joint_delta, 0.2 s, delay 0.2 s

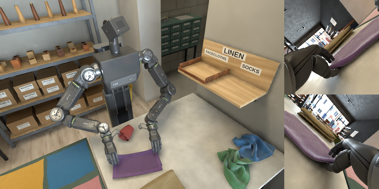R joints 7 55 -49 117 -27 -56 88, 470 -248 27, 45 -5 -89, 89 -10 45, 27, tips 12 19 104, 18 59 105, 3 59 105, -10 60 102, -23 62 92. L joints 28 23 -67 96 -28 -43 70, 524 -23 25, 49 -20 -85, -79 32 -53, 27, tips 12 -20 104, 17 -59 105, 4 -59 105, -11 -60 102, -23 -62 92. Torso joints 716. Base. Camera 1081 -342 907, -73 36 -58, 49 87 -8

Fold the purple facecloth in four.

R476509500535483476505507t500496500i500504500m500504500r500504500l500504500 L493514496535509476486507t500504500i500496500m500497500r500497500l500496500 B500500500
